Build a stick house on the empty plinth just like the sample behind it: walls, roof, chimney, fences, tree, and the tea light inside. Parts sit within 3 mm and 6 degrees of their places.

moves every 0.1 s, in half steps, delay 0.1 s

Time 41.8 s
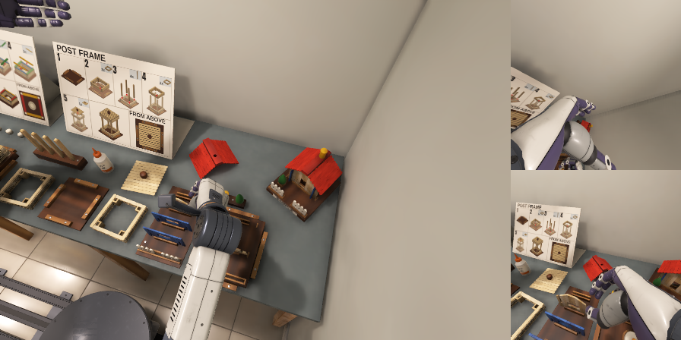C556 R463655329447583517528498596019t516530625i523563625m507564626r491540566l479539559e463634218 L410556368593498465466467412096t515512623i521394624m504394625r487393622l472396602e311619363

R455538534498502499500
R476540518498502499500
R491530505
R500518500
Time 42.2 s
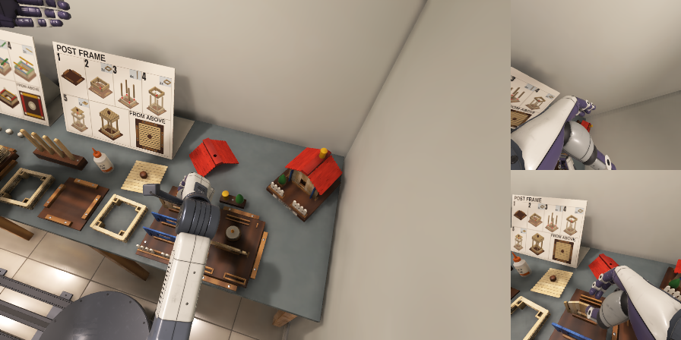C556 R456662335448584516530500595019t516530625i523563625m507564626r491540566l479539559e459639224 L410556368593498465466467412096t515512623i521394624m504394625r487393622l472396602e311619363

R500508500
hold
hold
hold
R498514499
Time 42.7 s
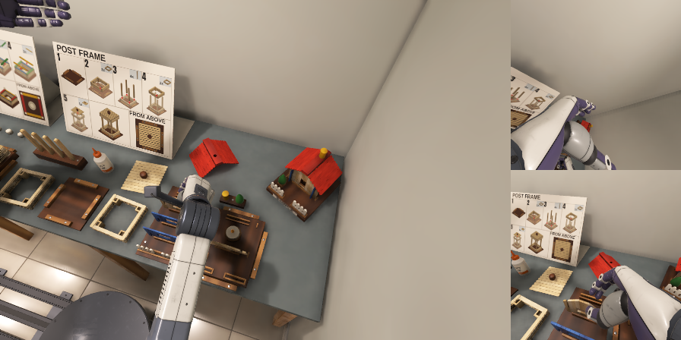C556 R456663335448584516530500595019t516530625i523563625m507564626r491540566l479539559e459639224 L410556368593498465466467412096t515512623i521394624m504394625r487393622l472396602e311619363

R496528498
R496542498
R498542499t499505500i501496500m500494500
R500540500
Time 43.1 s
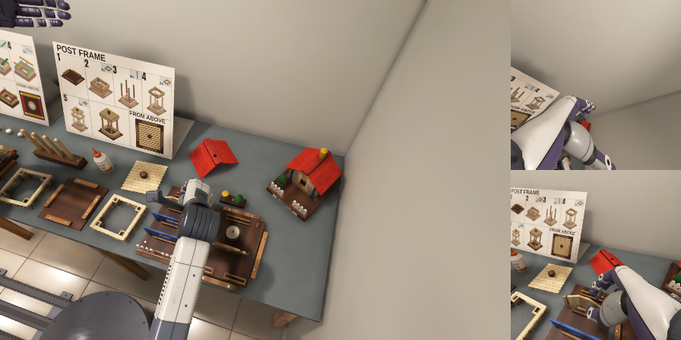C556 R455669335448584516530500595019t516530625i523563625m507564626r491540566l479539559e457640224 L410556368593498465466467412096t515512623i521394624m504394625r487393622l472396602e311619363

R501532498t500505500i500495500m500494500
R500518500t500505500i500495500m500494500
R500508500t500505500i500495500m500494500
Rt500505500i500495500m500494500
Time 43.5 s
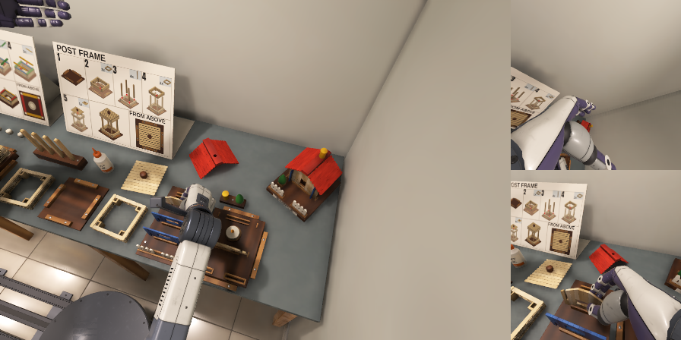C556 R455674335448584516530500595004t515537625i524556625m507555626r491540566l479539559e455642224 L410556368593498465466467412096t515512623i521394624m504394625r487393622l472396602e311619363

Ri500495500m500498499
Rt500503499i499499500m499497499
Rt500504498i499500499m499497498r499500499l500500499
R500500500r499500498l500500498
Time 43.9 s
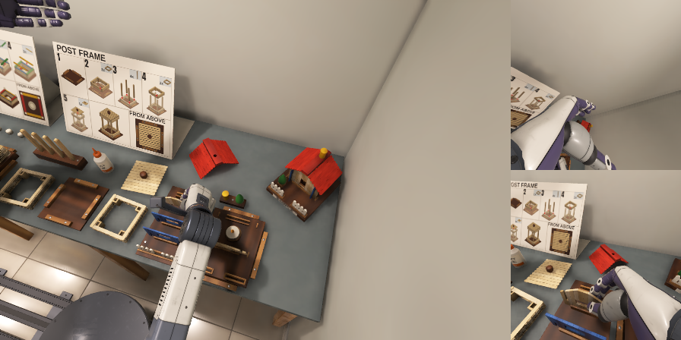C556 R455674335448584516530500595002t515538625i523554626m506554626r490540566l479539559e455642224 L410556368593498465466467412096t515512623i521394624m504394625r487393622l472396602e311619363

hold
Rr500500498
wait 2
R500478500
R503458499
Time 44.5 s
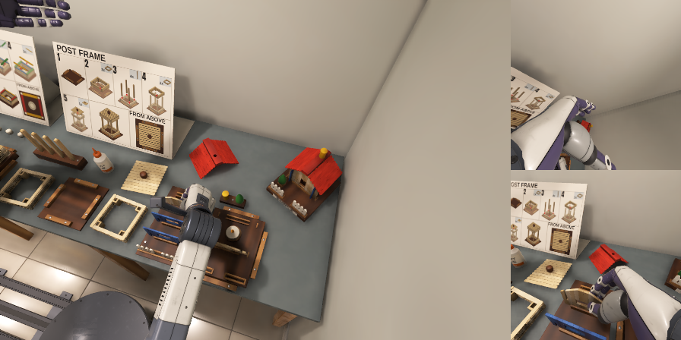C556 R455674335448584516530500595002t515538624i523555625m506554626r490540563l479539557e456641224 L410556368593498465466467412096t515512623i521394624m504394625r487393622l472396602e311619363

R514438498
R530438492501500503500
R560454484
R590474478502500505500
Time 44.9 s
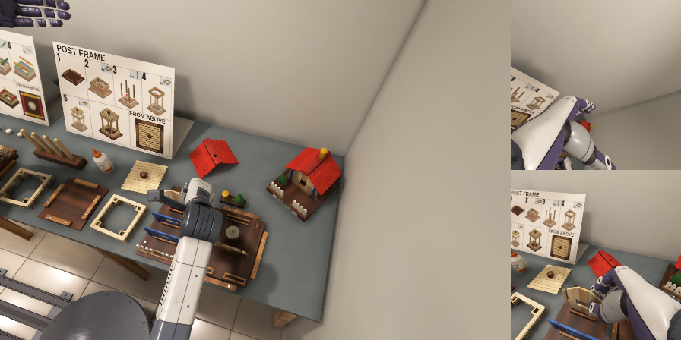C556 R458664334448584517530500595001t515538624i523555625m506553626r490540563l479539557e459639223 L410556368593498465466467412096t515512623i521394624m504394625r487393622l472396602e311619363

R609490474501500507500
R614496473501500507500
R612498473502500505500
R610500472502500505500
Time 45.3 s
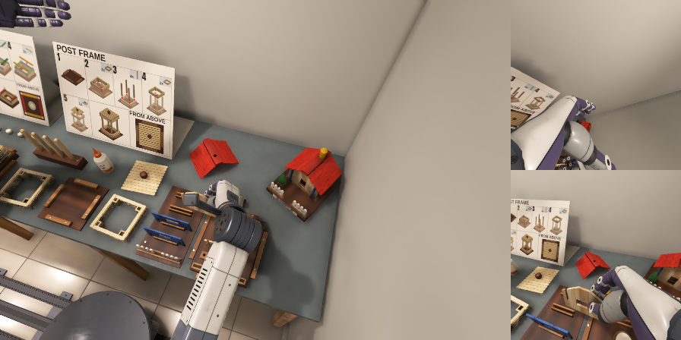C556 R479661329444581517530500595001t515538624i523555625m506553626r490540563l479539557e465632224 L410556368593499465466467412096t515512623i521394624m504394625r487393622l472396602e311619363

R598510475
R579524482501500503500i500498499m500498499l500500499
R549534490
R524536496
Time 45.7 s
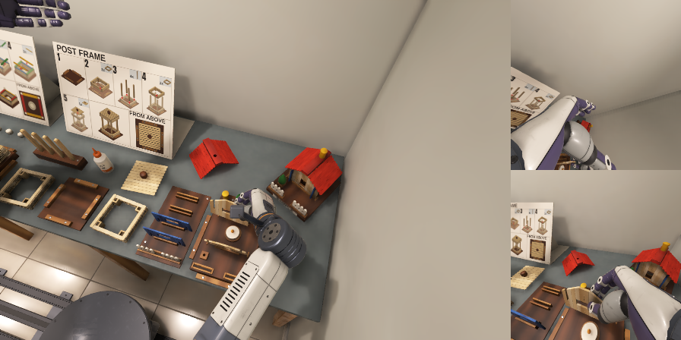C556 R497663325442579518530500595001t515538624i523555625m506553626r490540563l479539557e468630229 L410556368594499465466467412096t515512623i521394624m504394625r487393622l472396602e311619363

R505524498500500500500
R501512498
R500504500
hold
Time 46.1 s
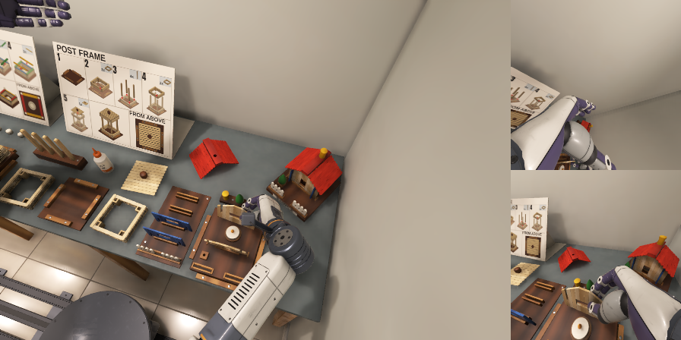C556 R498668324442579518530500595001t515538624i524555625m506553626r490540563l478539556e468630230 L410556368593498465466467412096t515512623i521394624m504394625r487393622l472396602e311619363

hold
hold
hold
R501500503504498500500
R503500508509494500500
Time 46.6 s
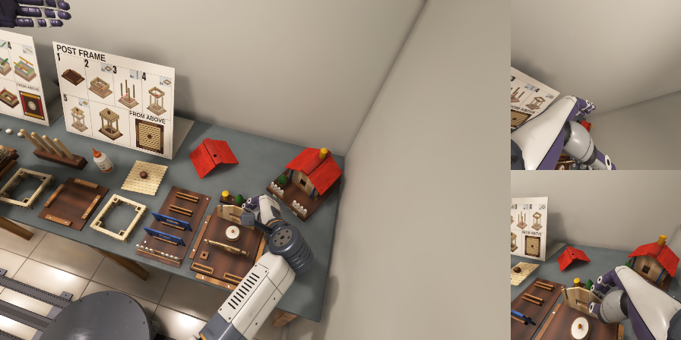C556 R498668324442579518530500595001t515538624i524555625m506553626r490540563l478539556e468630230 L410556368593498465466467412096t515512623i521394624m504394625r487393622l472396602e311619363

R505500513511492501500
R507502514511492501500
R505504509508496502500
R505508503
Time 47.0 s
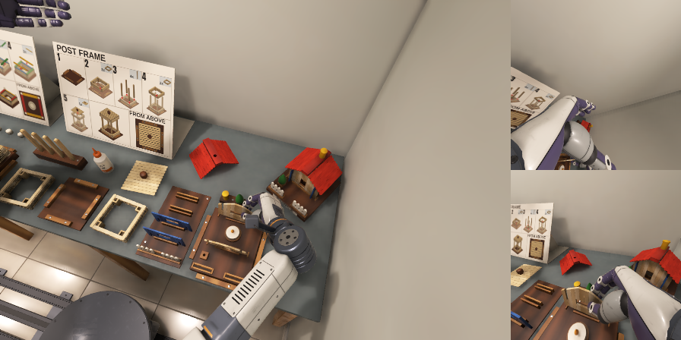C556 R499668327440577521525492597001t515538624i524555625m506553626r490540563l478539556e467631235 L410556369593498465466467412096t515512623i521394624m504394625r487393622l472396602e311619363

R506508496501500503500
R509506495
R507504499
R502506501499500497500
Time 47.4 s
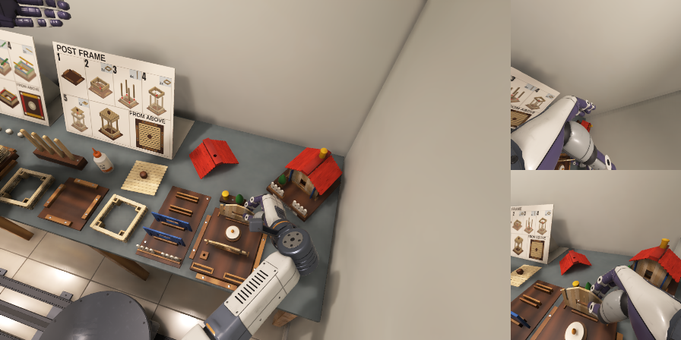C556 R500669326439577522525492597001t515538624i524555625m506553626r490540563l478539556e467631236 L410556368593498465466467412096t515512623i521394624m504394625r487393622l472396602e311619363

R495506502497500492500
R490506502497500488500
R490504502496500485500
R488506503495500487500
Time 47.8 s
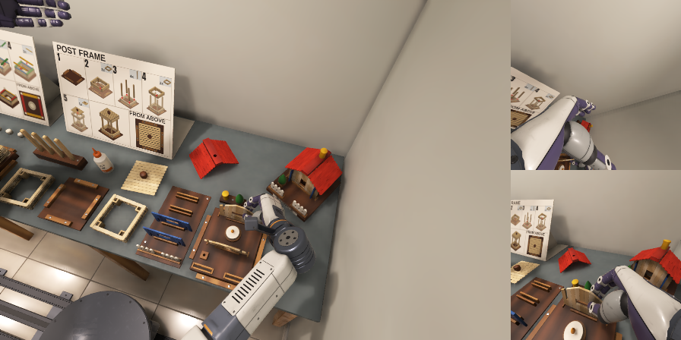C556 R500670327444580521525492597001t515538624i524555625m506553626r490540563l478539556e467631235 L410556368593498465466467412096t515512623i521394624m504394625r487393622l472396602e311619363

hold
hold
hold
R500500500501500498500t500502500i500499500m500499500
Rt500501500
